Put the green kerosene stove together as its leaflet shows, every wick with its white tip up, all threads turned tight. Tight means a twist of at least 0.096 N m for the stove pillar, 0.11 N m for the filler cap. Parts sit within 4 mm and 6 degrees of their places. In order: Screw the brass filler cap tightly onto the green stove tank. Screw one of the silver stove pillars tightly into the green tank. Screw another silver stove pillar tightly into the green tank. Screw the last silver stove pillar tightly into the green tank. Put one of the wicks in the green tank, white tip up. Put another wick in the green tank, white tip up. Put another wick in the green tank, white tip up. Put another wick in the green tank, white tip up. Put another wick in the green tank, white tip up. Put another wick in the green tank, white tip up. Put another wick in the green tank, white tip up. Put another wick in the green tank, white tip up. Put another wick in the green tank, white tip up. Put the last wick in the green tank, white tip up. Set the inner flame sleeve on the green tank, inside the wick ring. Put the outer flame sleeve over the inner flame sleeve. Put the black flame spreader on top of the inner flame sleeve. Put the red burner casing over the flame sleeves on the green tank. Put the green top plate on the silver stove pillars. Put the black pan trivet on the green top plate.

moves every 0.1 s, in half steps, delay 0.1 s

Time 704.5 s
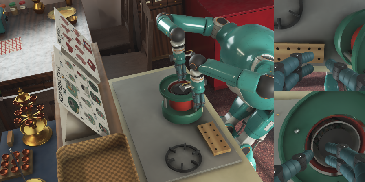C537 R529761613502600492524492403018t500482645i512517647m488517646e515716690 L543760558498600508476492597018t500519645i512483646m488483646e604707509

R502500500 B496536500
B496537500
B495537500
B495537500
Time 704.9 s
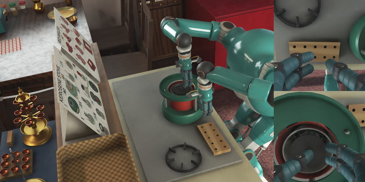C537 R536761598502600492524492403018t500482645i512517647m488517646e522716675 L549760543498600508476492597018t500519645i512483646m488483646e610707494

B496537500
B496537500
B496537500
B496535500
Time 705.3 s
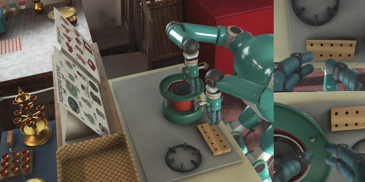C537 R543761581502600492524492403018t500482645i512517647m488517646e528716660 L556760525498600508476492597018t500519645i512483646m488483646e616707478

B496533500
B496531500
B496529500
B497526500
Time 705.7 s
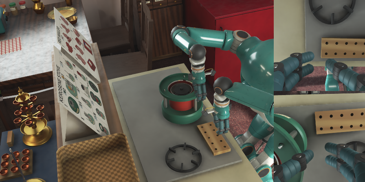C537 R547761570502600492524492403018t500482645i512517647m488517646e533716647 L560760514498600508476492597018t500519645i512483646m488483646e622707465

B498523500
B498519500
B498516500
B498512500
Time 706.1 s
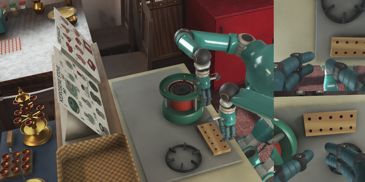C537 R551761561502600492524492403018t500482645i512517647m488517646e536716638 L564760505498600508476492597018t500519645i512483646m488483646e625707457

B499509500
hold
hold
hold
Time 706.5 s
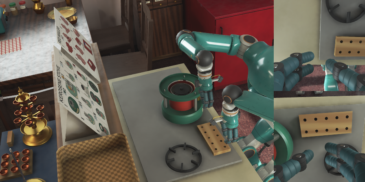C537 R551761559502600492524492403018t500482645i512517647m488517646e537716636 L564760504498600508476492597018t500519645i512483646m488483646e626707455

hold
hold
hold
hold
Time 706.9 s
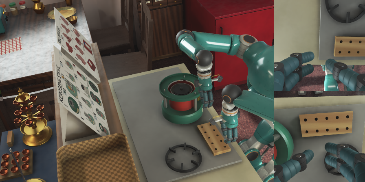C537 R551761559502600492524492403018t500482645i512517647m488517646e537716636 L564760504498600508476492597018t500519645i512483646m488483646e626707455

hold
R487518489502486502500t500497500i500502499m500503500 L484514501500488500500t500502500i500497500m500497500
R474538478502468502500 L464530501498476498500
R457562465504450502500t500498500i500502500 L438548503498460496500
R443578456504434504500 L419562506496448496500
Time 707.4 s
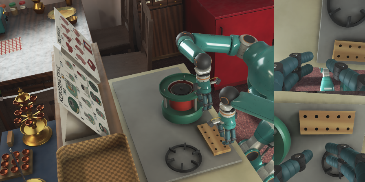C537 R547766556502600493540493409022t500480645i512518646m488519646e536722632 L559764504498600507464493593022t500520645i512481647m488481646e619707457

R438586451504428506500 L413568505496442496500
R436588449504426506500e504546446 L411570505496440496500e421514538
R438588449504426504500e508542442 L409570505496440498500e420516544
R442584451504428504500e513542441 L411570507494440500500
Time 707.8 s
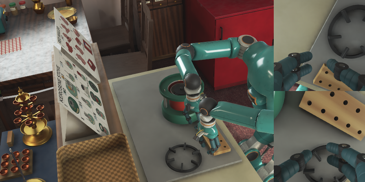C537 R534785545501600498582497443023t500479645i512519647m488520646e537733620 L540779505500600504427497568023t500521645i512481647m488481646e600711465

R453568460504442504500 L413570505494440500500
R466546473502460502500 L415566506496444500500
R483522487500480502500 L433550505498456500500
L456536505498470500500
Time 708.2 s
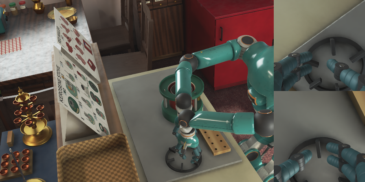C537 R524798538501600500597499477023t500479645i512519647m488520646e539739611 L521794506501600501405500532023t500521645i512481647m488481646e586719476

L478518502498484502500
L492504499
R500500498
hold
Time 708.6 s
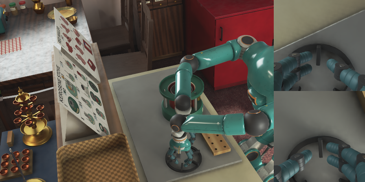C537 R524798538500600500598500478023t500479645i512519647m488520646e539739611 L517798507500600500402500522023t500521645i512481647m488481646e583721478

R500502500500498498500 L502500500500500500500
R500510500498498496500 L504504498500498498500
R500518500498498494500 L504510494498496496500
R500524500499498492500 L502522496499498492500
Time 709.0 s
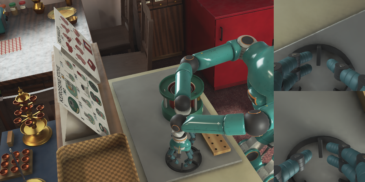C537 R524800538502600499598498479023t500479645i512519647m488520646e539740611 L517798506501600500402501521023t500521645i512481647m488481646e583721478

R500526500499500492500 L500532500499500488500
R498518500498500494500 L500524500499500492500
hold
hold
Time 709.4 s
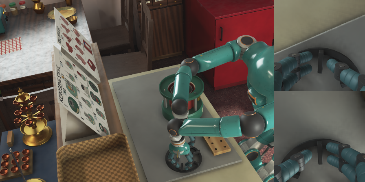C537 R524804538507600499598493479023t500479645i512519647m488520646e539743611 L517803506507600499402507520023t500521645i512481647m488481646e581724481

hold
Rt500504500i500496500m500496500 Lt500497500i500504500m500504500
R500500500t500505500i500495500 Lt500496500i500505500m500505500
Rt500505500i500495500m500496500 Lt500496500i500505500
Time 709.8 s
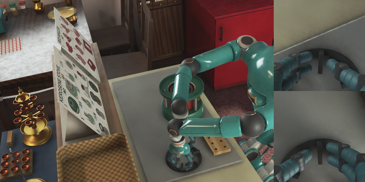C537 R524804538507600499598493480020t500481645i512518647m488518646e540743611 L517803506507600499402507520020t500519645i512482647m488482647e581724481

Rt500505500i500495500m500496500 Lt500496500i500505500m500505500
Rt500505500i500495500m500496500 Lt500496500i500505500m500505500
Rt500505500i500495500m500496500 Lt500496500i500505500m500505500
Rt500505500i500494500m500496500 Lt500496500i500505500m500505500
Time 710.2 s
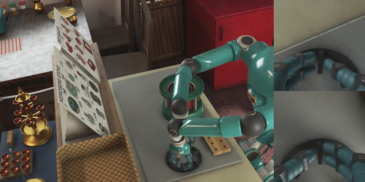C537 R524804538507600499598493480008t500487646i512512647m488514646e540743611 L517803506507600499402507520009t500514645i512488647m488488647e581724481

Rt500505500i500499499m500496500 Lt500501500i500505500m500505500
Rt500500499i500500499m500495500 Li500503500m500505500
Rt500508496i500492497m500495498 Lt500495498i500503498m500503498
Rt500516492i500485494m500489495 Lt500485494i500508496m500507496
Rt500522488i500481492m500485492 Lt500478490i500513493m500512493
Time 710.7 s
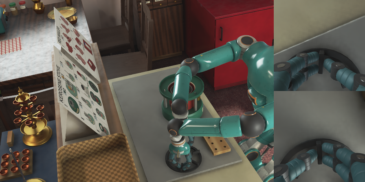C537 R524804538507600499598493480004t500489645i512510647m488510647e540743611 L517803506507600499402507520005t500514645i512492646m488492647e581724481

Lt500479490i500515493m500515493
hold
Rt500520489
Lm500515493
hold
R500496500 L500496500
R500480500500498500500 L500480500500498500500
R498460500500496500500 L502460500500496500500
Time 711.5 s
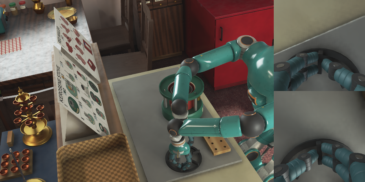C537 R524803538507600499598493480002t500491645i512510647m488510646e540742611 L517801506507600499402507519002t500511645i512492646m488492646e581723481

R498436502500494500500 L504436500500494500500
R496418502500492500500e500452500 L504418500500492500500e510454499
R496410502500492500500e504446496 L504410498500492500500
R496408502500490500500e507450492 L506408500500492500500
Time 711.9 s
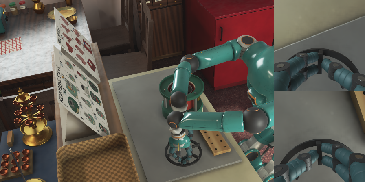C537 R523789538507600499599493485002t500491645i512510647m488510646e540733610 L518788506507600499401507515002t500511645i512492646m488492646e584715481

R496410502500490500500e509450491 L506408500500490500500
R495410508500490500500 L506410504500490500500
R496412524500490500500 L506414521500490500500
R497422542500488500500 L509422541498488498500
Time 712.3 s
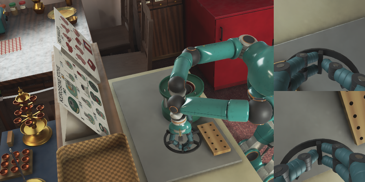C537 R522769539507600499599493492002t500491645i512510647m488510646e541723610 L520768507506600500400506508002t500511645i512492646m488492646e586706482

R499440566500488500500e487468563 L511440563498488498500
R500462584500488500500e483470587 L514462581500488500500
R501478594500490500500e484478599 L513480593500490500500
R503492598500490500500e486492599 L515492597500490500500
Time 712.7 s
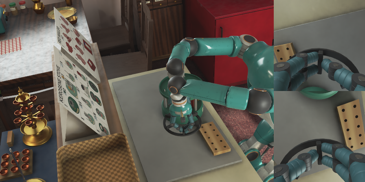C537 R522757554507600500600493501002t500491645i512510647m488510646e538716627 L522756522507600500400507499002t500511645i512492646m488492646e584700489

R502496600500490498500e491500596 L515496597500490500500
R501496598500490498500e501494596 L515498597500490500500
R501496598502490500500e511482595 L513498597500490500500
R502498600502490500500e517486596 L515500599500490500500
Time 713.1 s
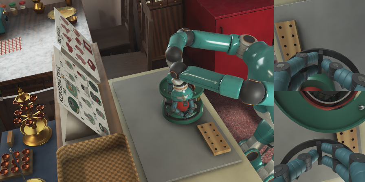C537 R523757576507600500599493508002t500491645i512510647m488510646e538715649 L525755544507600501401507491002t500511645i512492646m488492646e581697500

R502496600500490500500 L515500599500490500500
R502498600500490498500 L515498599500490498500
R501496598502490498500 L513498597500490500500
R501496598502490500500 L513500597500490500500
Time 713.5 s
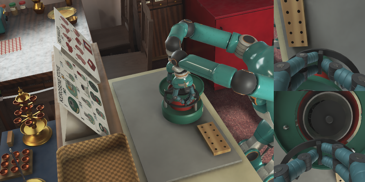C537 R524756598507600501598493516002t500491645i512510647m488510646e543715669 L528754566507600501402507484002t500511645i512492646m488492646e577696515

R501500598500490500500e540500581 L513502595500490500500
R501504592500490500500 L513504591500490500500
R499510570500492500500 L511512569500492500500
R497514544502494500500 L507516541500494500500e499502534
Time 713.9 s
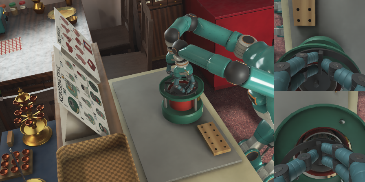C537 R524757619507600501597493524002t500491645i512510647m488510646e551716684 L532755589507600501403507476002t500511645i512492646m488492646e575697530

R496510520 L503512516
L500506502
hold
hold
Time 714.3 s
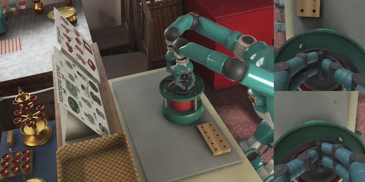C537 R524758622507600502596493525002t500491645i512510647m488510646e552717686 L532757591507600502404507474002t500511645i512492646m488492646e575697532

hold
R498502500 L498506496
R500506498500502500500 L498510496500502500500
R500510496 L498512496
R498510498 L498512496
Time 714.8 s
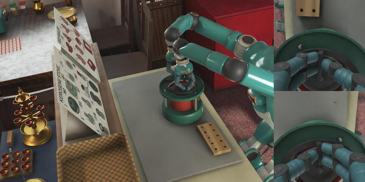C537 R524759622507600502597493525002t500491645i512510647m488510646e552717686 L532758591507600502403507475002t500511645i512492646m488492646e575698532

R498510498 L498512498
R498510498 L500512498
R500510500 L500512498
R500510500 L500510500i500516492
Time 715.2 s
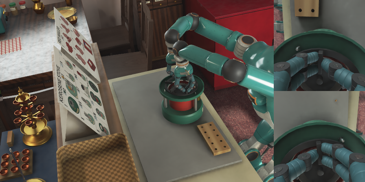C537 R524762622507600502597493525002t500491645i512510647m488510646e552718686 L532761591507600502403507475002t500511645i512492646m488492646e574699531

R500510500 L500510500
R500508500 L500508500
hold
hold
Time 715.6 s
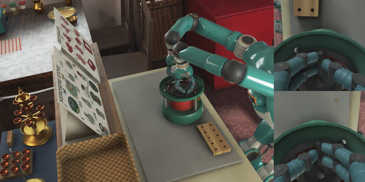C537 R524763622507600502597493524002t500491645i512510647m488510646e552718687 L532762591506600502403507475002t500511645i512492646m488492646e574699531

Rt500511495i500490496m500492496 Lt500489495i500509496m500509496
Rt500501500i500499500m500499500 Lt500499500i500501500m500501500
R498502500t500499500i500501500m500501500 L500502500t500501500i500499500m500499500
Rt500498500i500502500m500502500 Lt500503500i500498500m500498500
R500500500t500497500i500503500m500503500 L500500500t500503500i500497500m500497500
R500496500t500492500i500507500m500507500 L500496500t500507500i500491500m500491500
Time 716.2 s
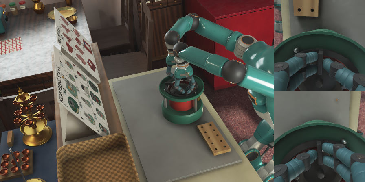C537 R524763622507600502597493525008t500488645i512512647m488513646e552718687 L532762591507600502403507475008t500514645i512489647m488489646e574699531

R500478500t500484500i500515499m500516500 L500478500t500515500i500483500m500484500
R500458504500500502500t500483500i500517499m500517500 L502458496500500502500t500516500i500482500m500482500
R496436526498500504500i500513500m500512500 L510436475500500504500
R492424554498500504500t500494500 L522424450498500504500
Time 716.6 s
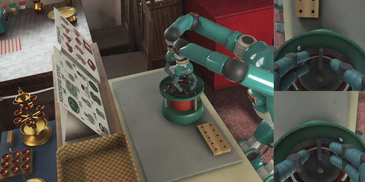C537 R523753626505600501597495524043t500470646i512529647m488530646e554716687 L533751587505600501403505475043t500531645i512471647m488471647e576695529

R488442583500500504500e545480544 L534440424498500504500
R484470605500500504500 L543468403500502504500
R483484613500500504500 L546484393500502504500e537484382
R484488609500500504500 L544488397498500502500e536498392
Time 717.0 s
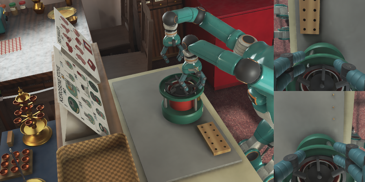C537 R520746645502600500597498525045t500468646i512531647m488531646e565714698 L541744569501600501403502476046t500532645i512469647m488469647e584688508

R485490587 L534492418498498502500
R489494559500500502500 L524494446
R494498532 L512496473
hold
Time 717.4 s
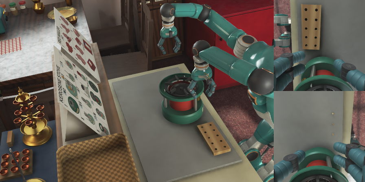C537 R518744659500600499597500525045t500468646i512531647m488531646e571714703 L547743556500600500403500475046t500532645i512469647m488469647e590688495

R500500500
hold
hold
hold
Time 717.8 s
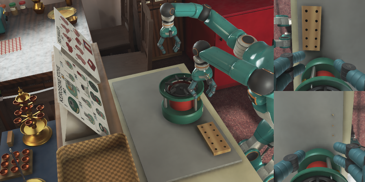C537 R518744659500600500597500525045t500468646i512531647m488531646e571714703 L547743556501600500403501475046t500532645i512469647m488469647e590687495

hold
hold
hold
hold
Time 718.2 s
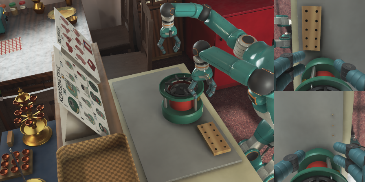C537 R518744659500600500597500525045t500468646i512531647m488531646e571714703 L547743556501600500403501475046t500532645i512469647m488469647e590687495

hold
hold
hold
hold
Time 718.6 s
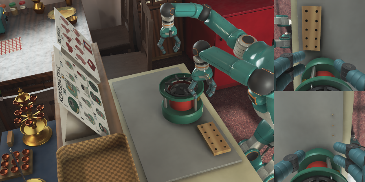C537 R518744659500600500597500525045t500468646i512531647m488531646e571714703 L547743556501600500403501475046t500532645i512469647m488469647e590687495

done
